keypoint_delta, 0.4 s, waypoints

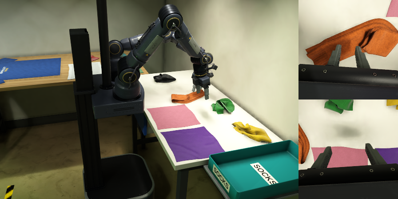R 307 626 1342, 19 98 8, 36 0 -93, 79. L 320 714 1594, -25 97 -6, -92 -26 -29, 32. Base. Camera 1568, 0 44 90, 100 -1 0

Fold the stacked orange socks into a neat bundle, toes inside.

R500500500 L505490530533512490534499516 B500500500
